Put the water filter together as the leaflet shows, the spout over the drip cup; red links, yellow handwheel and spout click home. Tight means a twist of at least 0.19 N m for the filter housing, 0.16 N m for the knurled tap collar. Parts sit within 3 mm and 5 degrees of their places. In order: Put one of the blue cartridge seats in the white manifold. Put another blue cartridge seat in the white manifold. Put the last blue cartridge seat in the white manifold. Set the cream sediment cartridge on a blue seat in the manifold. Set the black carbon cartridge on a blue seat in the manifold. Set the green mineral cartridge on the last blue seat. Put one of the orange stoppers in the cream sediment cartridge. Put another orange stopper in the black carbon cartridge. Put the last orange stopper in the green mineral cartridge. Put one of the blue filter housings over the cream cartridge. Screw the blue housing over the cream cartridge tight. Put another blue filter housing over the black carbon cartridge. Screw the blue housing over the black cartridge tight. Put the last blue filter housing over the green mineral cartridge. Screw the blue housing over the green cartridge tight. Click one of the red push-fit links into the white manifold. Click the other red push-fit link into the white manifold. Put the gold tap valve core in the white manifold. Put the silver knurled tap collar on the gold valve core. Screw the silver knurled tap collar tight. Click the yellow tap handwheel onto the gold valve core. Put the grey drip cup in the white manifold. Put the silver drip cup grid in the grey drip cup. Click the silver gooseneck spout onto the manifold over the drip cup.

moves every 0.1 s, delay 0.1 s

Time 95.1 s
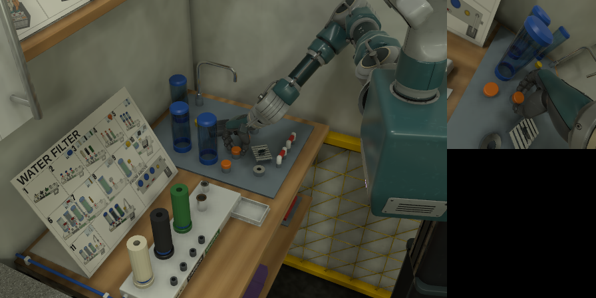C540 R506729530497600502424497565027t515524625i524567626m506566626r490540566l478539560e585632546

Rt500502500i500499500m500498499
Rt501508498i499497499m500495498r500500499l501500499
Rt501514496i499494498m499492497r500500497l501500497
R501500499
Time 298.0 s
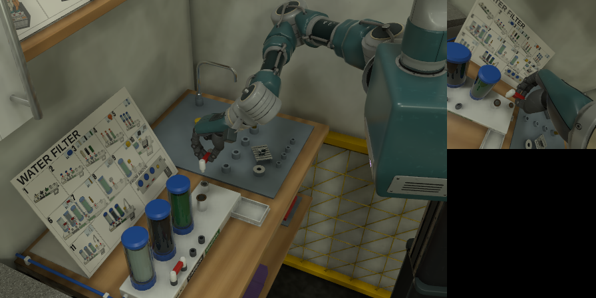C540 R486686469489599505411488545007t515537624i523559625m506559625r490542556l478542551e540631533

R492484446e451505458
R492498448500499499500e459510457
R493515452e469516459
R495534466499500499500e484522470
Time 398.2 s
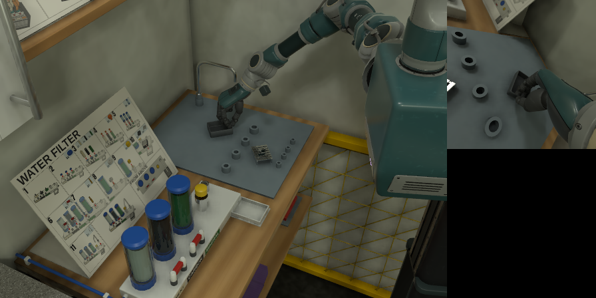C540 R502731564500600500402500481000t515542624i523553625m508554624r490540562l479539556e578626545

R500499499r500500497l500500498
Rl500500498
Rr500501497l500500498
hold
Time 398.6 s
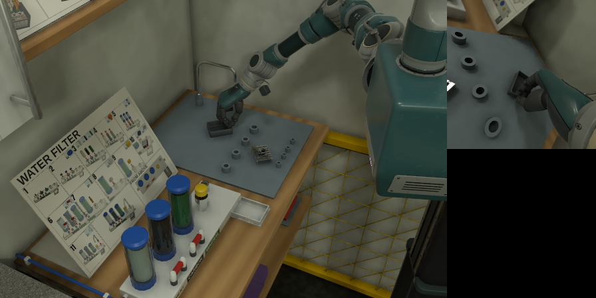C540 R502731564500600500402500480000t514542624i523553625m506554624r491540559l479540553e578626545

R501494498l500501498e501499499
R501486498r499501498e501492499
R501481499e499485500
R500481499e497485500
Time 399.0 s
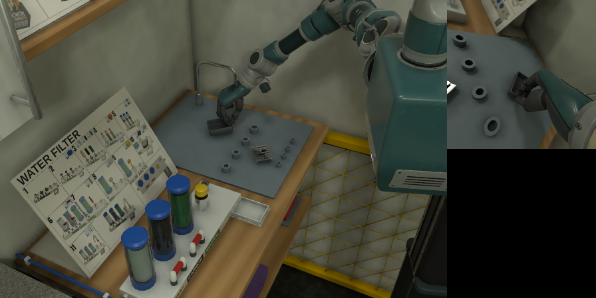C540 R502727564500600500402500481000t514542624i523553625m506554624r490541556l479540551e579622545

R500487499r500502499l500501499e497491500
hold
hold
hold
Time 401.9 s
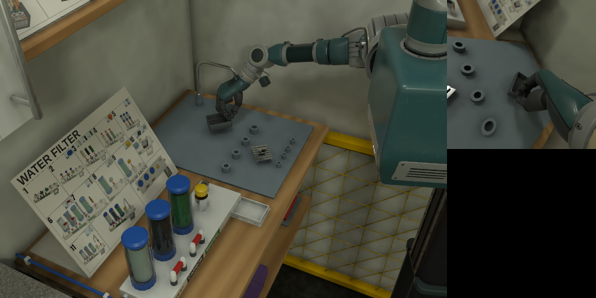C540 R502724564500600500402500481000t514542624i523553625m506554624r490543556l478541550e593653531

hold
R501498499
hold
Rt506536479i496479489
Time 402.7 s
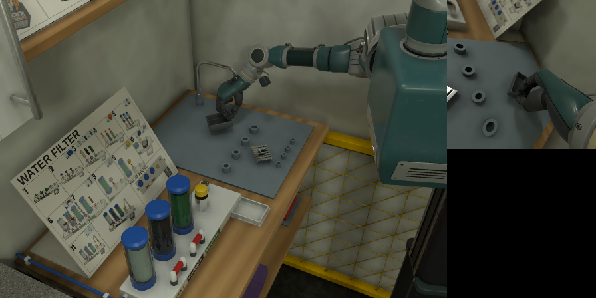C540 R503722561501600500402501482000t514542624i523553625m506554624r490543556l478541550e595654530

R510493457500508500500
R511496448500510500500
R511497446500510500500e529506485
R511497446499510500500e526514478
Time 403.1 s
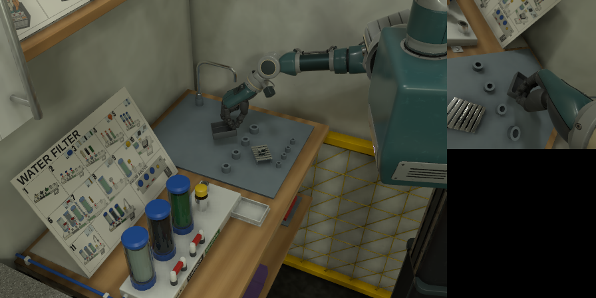C540 R507720542500600501400501495000t514542624i523553625m506554624r490543556l478541550e608654526

R512498445499511500500
R511498446500511500500
R511498446500510500500
R511498447499510500500
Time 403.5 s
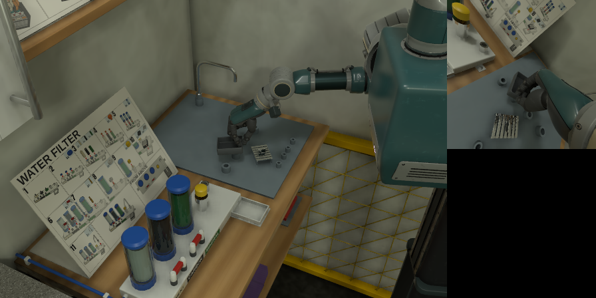C540 R511719523500600500400500509000t514542624i523553625m506554624r490543556l478541550e616661517

R511497447500510500500
R511498446500510500500
R511498447500510500500
R511498447500511500500
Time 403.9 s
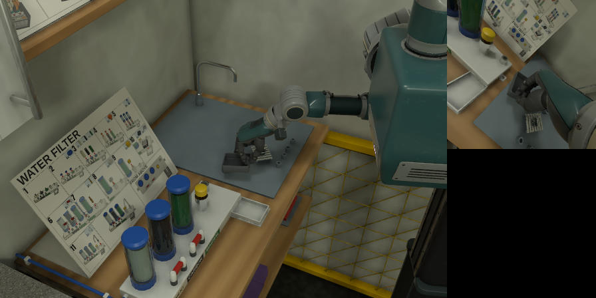C540 R517718498500600500403500526000t514542624i523553625m506554624r490543556l478541550e623674493

R511497447500511500500
R510497448500510499500e506511450
R509498451500509499500e505504470
R508504461500507500500e504499489
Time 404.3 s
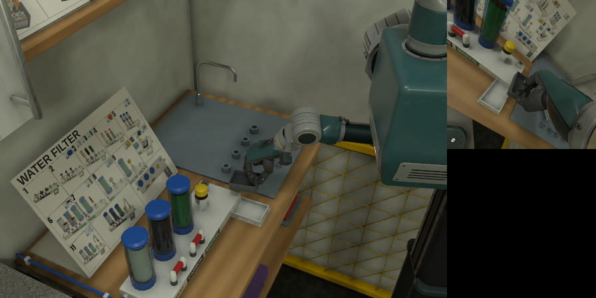C540 R521717476500600500408500540000t514542624i523553625m506554624r490543556l478541550e626678473

R506510473500505500500e503498499
R503513485e501499505
R501512494e499499509
R500508498e499499508
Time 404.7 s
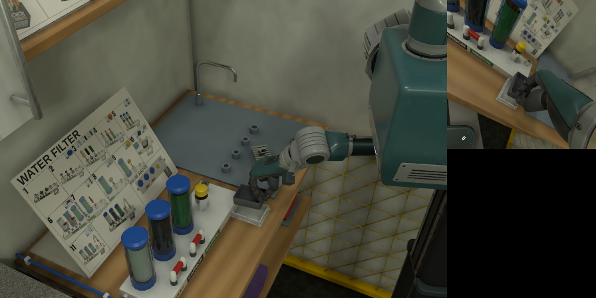C540 R523722469500600500410500544000t514542624i523553625m506554624r490543556l478541550e627678474

Re499499504
R499500499500500500500
hold
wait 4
R499501500
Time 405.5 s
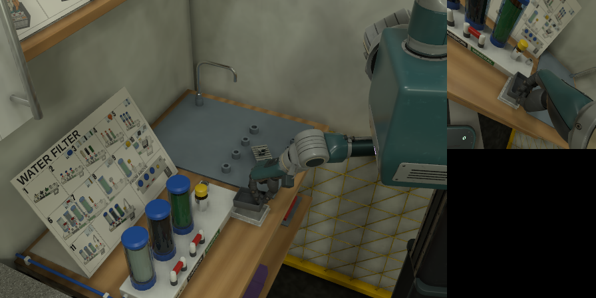C540 R523722469500600500410500544000t514542624i523553625m506554624r490543556l478541550e626678475

hold
hold
hold
R501504498505501503500
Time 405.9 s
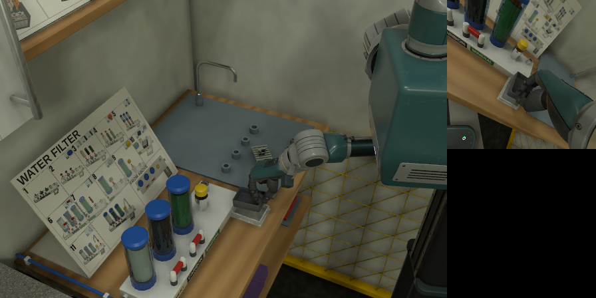C540 R523723469500600500410500544000t514542624i523553625m506554624r490543556l478541550e626678475

R502509497511502506500e509495492
R503511496514503508500e509495496
R502510497514503508500e507496499
R502509498512502507500e504498498
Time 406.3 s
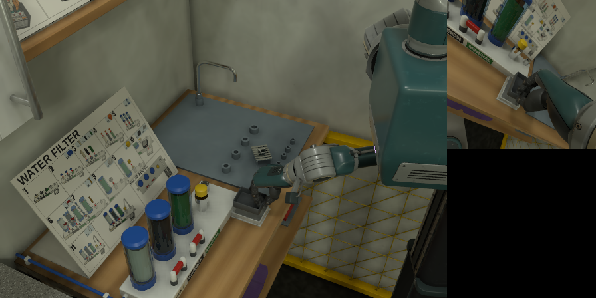C540 R523727469490598518413483546000t514542624i523553625m506554624r490543556l478541550e629676472

R501507498509501505500e502499498
R500507498505501503500e501500499
R500507498
R500506498
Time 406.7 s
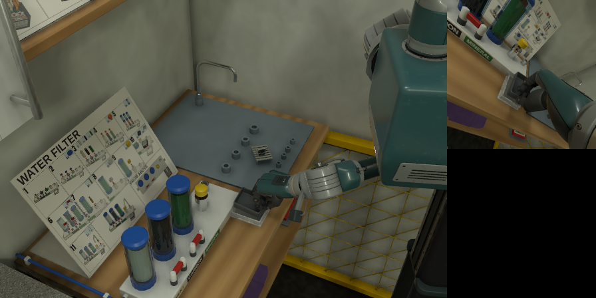C540 R523729469486595526414475545000t514542624i523553625m506554624r490543556l478541550e630676471

R500504497
R500502495e499500503
R501501494499500500500e499500507
R502501497495499501500e502497512
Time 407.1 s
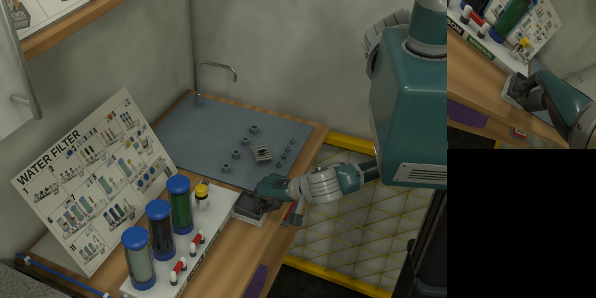C540 R524731467486596525414475545000t514542624i523553625m506554624r490543556l478541550e629676472

R501502500491498503500
R501503502488498504500
R501503502488499503500
R500503502491499498500
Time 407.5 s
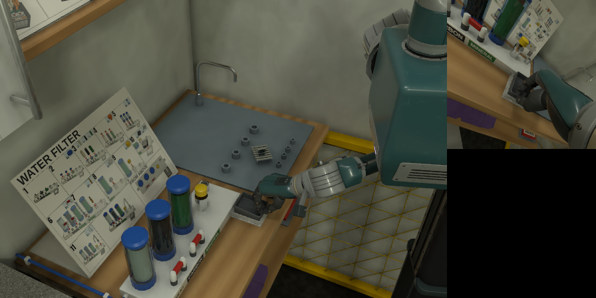C540 R524732468481597512414478546000t514542624i523553625m506554624r490543556l478541550e631674477

R498502501494500494500
R497502501496500492500
R497502501497500493500
R498501501
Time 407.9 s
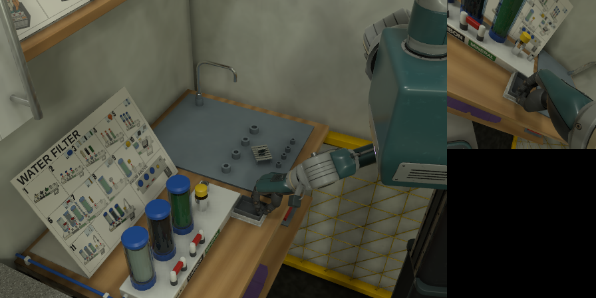C540 R523733468490599503413490548000t514542624i523553625m506554624r490543556l478541550e627675483

R499500501500500498500
R499500501
hold
hold
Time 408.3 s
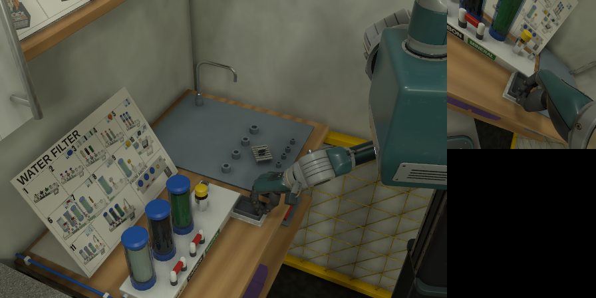C540 R523733469492600503413491548000t514542624i523553625m506554624r490543556l478541550e626675484

hold
Rt503519492i498489495m499490495
R500500499500501500500t500499500i500499500m500499500
Ri500501500m500501500
R500500499500501500500t500499500i499502500m500502500
R500500499500501500500t500499500i499502500m500502500
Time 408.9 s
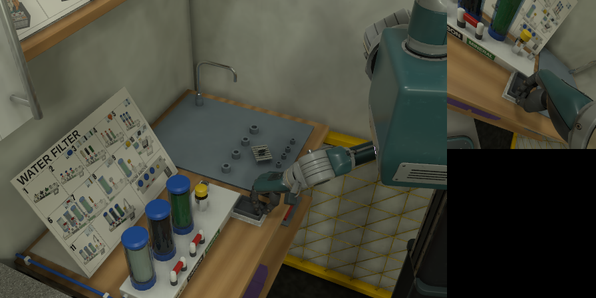C540 R523733469492600503413491549000t514539624i524554626m506555625r490543556l478541550e626675483

R500500499500502500500t500498500i500503500m500502500
Rt500491500i500508500m500508500r500498504l501498502
R499499499500501500500t501490500l500498505
R499491499t501493500i500506500m500505500r500498507l500499504
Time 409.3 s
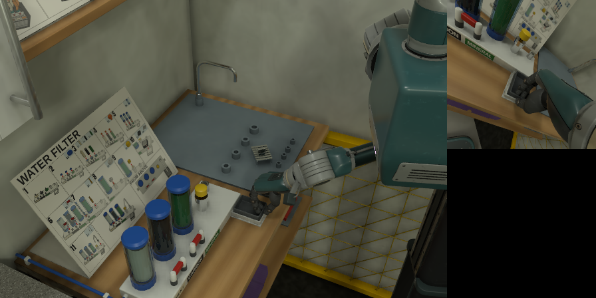C540 R523733469492600503414491550012t514534624i523560625m506561625r490542558l479540552e627676482

R500482499i501502500l500500506e501498504
R500478499r500500504e501497506
R500478499r500500502e500498505
R500483499r500500502e500499503
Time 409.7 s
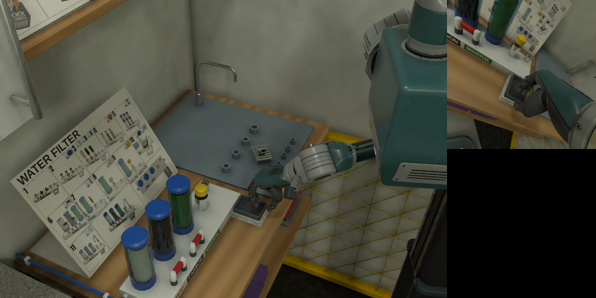C540 R523726469492600503414491551020t515529624i524564626m506564625r490541564l478540558e627675483

R500489499l501500501e500500502
Re500500501
Rr500500501
hold
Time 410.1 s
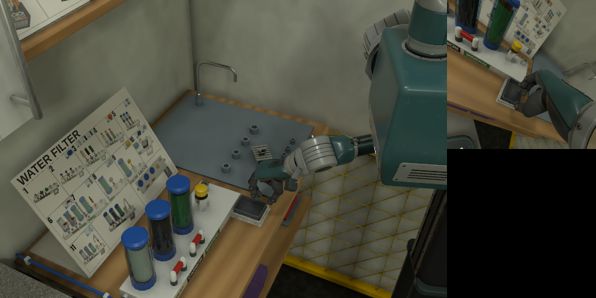C540 R523722469492600503414491551020t515529624i524564626m506564625r490540566l479540559e627675484

hold
Rt500499501i500503501
Rt500490502i499513502m500494496
Rt499476502i497527502m499482477
Rt500466499i494534498m500480461
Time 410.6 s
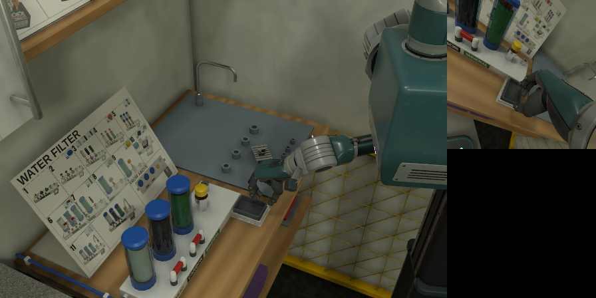C540 R523722469492600503414491551033t515519626i523578628m506555617r490540566l479540559e627675484

Rt501469497i495527496m499489459
Ri496515496m500498476
Rt500492498i496505498m501499492
Rm501500496
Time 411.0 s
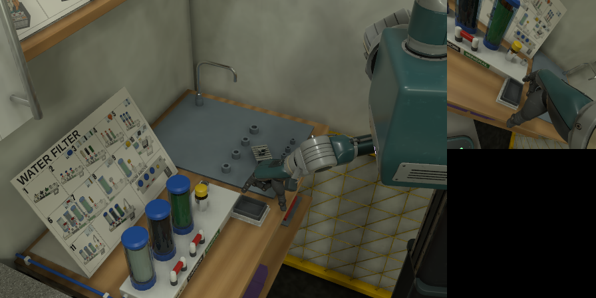C540 R523722469492600503414491551071t515489623i517605624m505543577r490540566l479540559e627675484

hold
hold
hold
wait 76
R500498511500505500500t500501500i500496501
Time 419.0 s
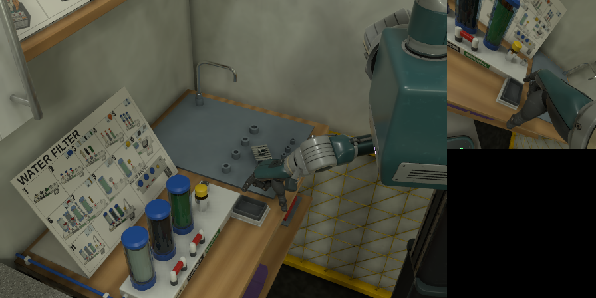C540 R523722469492600503414491551071t515488623i515605624m506544574r490540566l479540559e627675484

R501496524500510499500t500506501i500488502
R502495535499515499500t500511501i500483501e499499503
R502495541499517498500t500515501i500486501
R502495545499519498500t500513500i500489500
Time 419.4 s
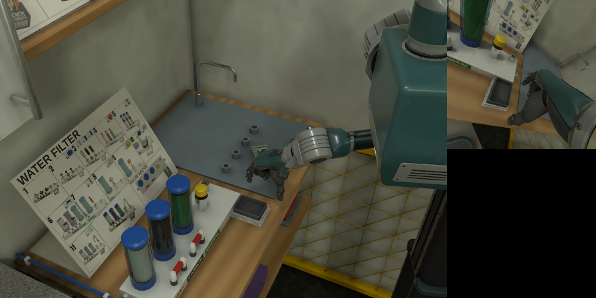C540 R524720483494600503426493566052t515499624i515588625m506544574r490540566l479540559e626675484

R502494545499519498500t500512500i500488500
R502494545499519498500t500513500i500489500e491505503
R502494545499519498500t500512500i500488500e488505506
R502494546499519499500t500510500
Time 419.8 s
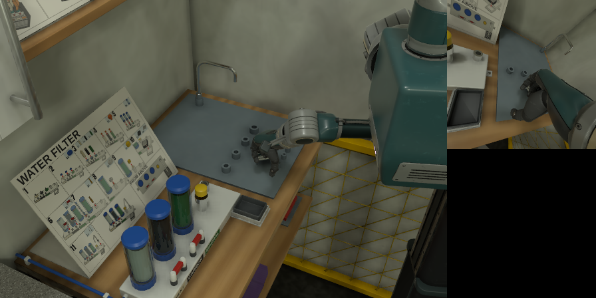C540 R525718500497600503444496583032t515513625i515576626m506544574r490540566l479540559e624676485

R502494546499518499500t500509500i500494500
R502494545499518499500t500498500
R502495543499518498500t500508498i501486497m500500499r500500499l500500499
R502503534499515499500t500502500i500498500m500500501r500499500l500499500e484505507
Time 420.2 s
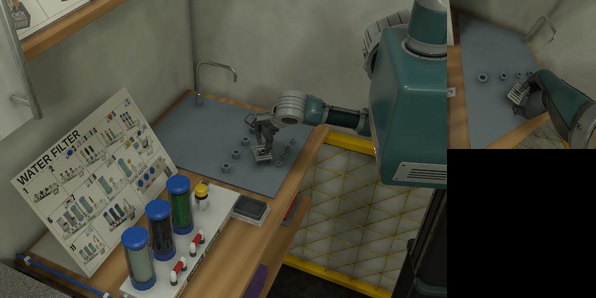C540 R526715519499600501468499595021t515520624i515569626m506543574r490540566l479540559e618679486

R501510524500510499500t500504500m500500501r500500501
R501513512500505499500t500503500i500499500m500500501r500500501
R500511503t501516496i502484495m500500497r500501498l500501498
R500506499t500501500i500502500m500500499r500500499l500501500
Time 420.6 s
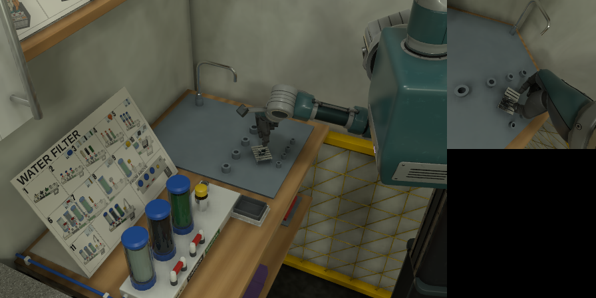C540 R526719528500600499480501598012t515526624i516563625m506543575r490540566l479539559e613681488

Rl500500501
Rr500500501
Rm500500501
hold
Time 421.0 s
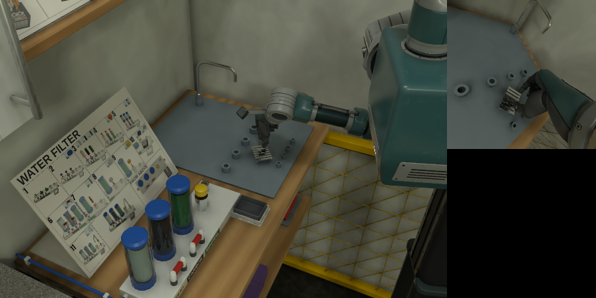C540 R526720528500600500480500598014t515526624i516567625m506544574r490540566l479539560e613681488

hold
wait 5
R501507500t500504500i500496500
R501515500501501501500
R501518500t500504500i500495500
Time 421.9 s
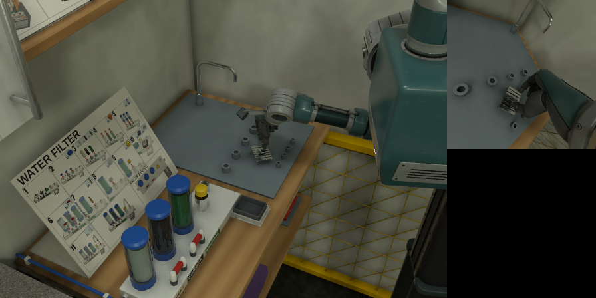C540 R526723528500600500480500598010t515529624i516564625m506544574r490540566l479539560e613681486

R500516500t500504500i500495500
R500512500500500500500i500495500
R500508499t500503500i500495500
R500504499t500503500i501495500
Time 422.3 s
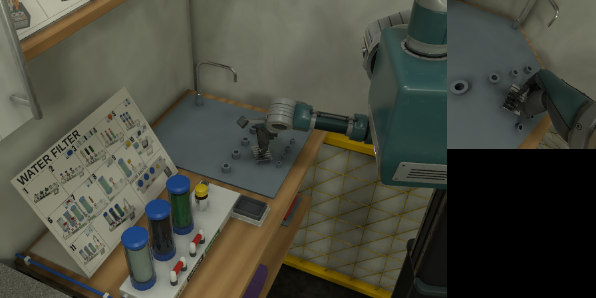C540 R526729529500600500481500598003t515533624i516559626m506544574r490540566l479539560e613682485

Rt500504500i501495500
R500500499t500504500i501495500
Rt499504500i500495499
Rt499504500
